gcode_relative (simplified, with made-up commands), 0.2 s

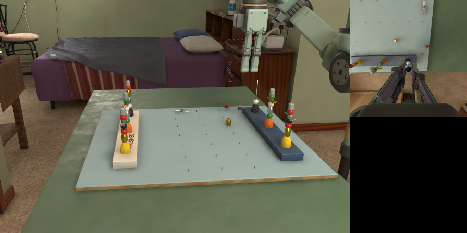R 504 -66 166, 1 -1 -100, -2 -100 1, 13. Base. Camera 774 783 355, -7 -93 -37, -100 8 0

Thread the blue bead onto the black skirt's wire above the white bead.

G91 G1 X-15.3 Y0.7 Z-6.6 A0.0 B-0.2 C0.8 S8.8
